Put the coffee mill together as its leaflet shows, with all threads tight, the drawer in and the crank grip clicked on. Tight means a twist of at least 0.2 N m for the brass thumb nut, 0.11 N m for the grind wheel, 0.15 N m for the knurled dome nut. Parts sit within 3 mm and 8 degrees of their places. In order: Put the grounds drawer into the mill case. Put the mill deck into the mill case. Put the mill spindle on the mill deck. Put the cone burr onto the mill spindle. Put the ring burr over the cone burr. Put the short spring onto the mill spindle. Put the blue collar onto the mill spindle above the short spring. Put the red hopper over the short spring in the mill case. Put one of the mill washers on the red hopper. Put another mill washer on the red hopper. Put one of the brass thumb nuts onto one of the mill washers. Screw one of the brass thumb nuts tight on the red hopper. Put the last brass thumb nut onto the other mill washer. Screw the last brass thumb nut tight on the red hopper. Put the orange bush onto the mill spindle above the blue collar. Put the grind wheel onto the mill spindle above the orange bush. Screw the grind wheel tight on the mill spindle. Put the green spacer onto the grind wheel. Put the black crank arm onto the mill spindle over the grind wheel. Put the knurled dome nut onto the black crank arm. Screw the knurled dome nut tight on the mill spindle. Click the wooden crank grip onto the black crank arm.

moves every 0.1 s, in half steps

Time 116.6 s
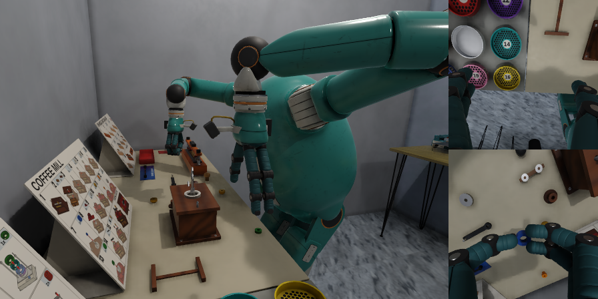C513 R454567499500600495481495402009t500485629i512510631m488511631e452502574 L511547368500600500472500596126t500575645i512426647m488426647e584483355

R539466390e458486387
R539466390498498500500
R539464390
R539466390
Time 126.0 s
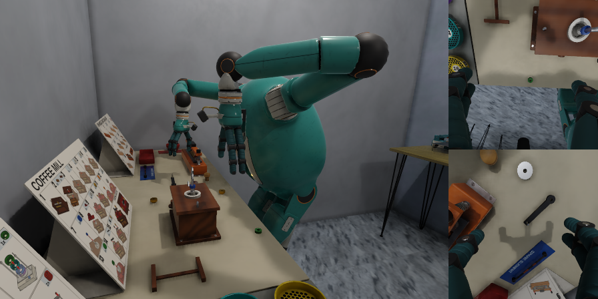C513 R450575550496600496452495413106t500438645i512561646m488561647e445503626 L503548418500600500472500596126t500575645i512426647m488426647e577482405

R442502603500518500500
R441502607502520500500
R441502605502518499500
R441502605502518499500
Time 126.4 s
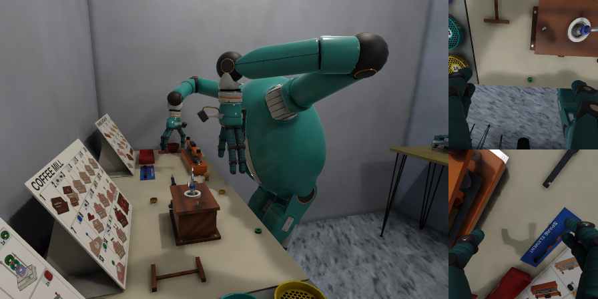C513 R437575573497600497440496420106t500438645i512561646m488561647e460499644 L503548418500600500472500596126t500575645i512426647m488426647e577482405

R445504608502520500500
R449504609502520500500
R455502610500518498500
R460502614500518498500
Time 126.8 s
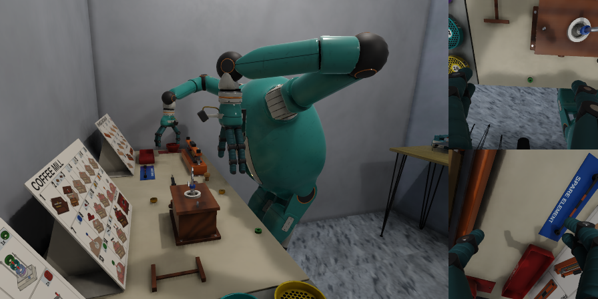C513 R426576597498600498429497430106t500438645i512561646m488561647e472496654 L503548418500600500472500596126t500575645i512426647m488426647e577482405

R466502615502520500500
R474502617502520500500
R479502618500520498500
R485502620500518498500
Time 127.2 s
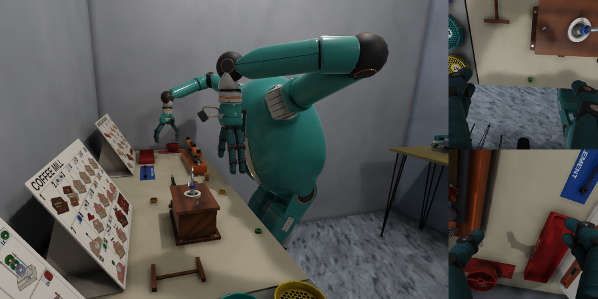C513 R420577622498600498419498441106t500438645i512561646m488561647e482492659 L503548418500600500472500596126t500575645i512426647m488426647e577482405

R490504619502518500500
R493504620502520500500
R497502621500518498500
R497502621500518498500
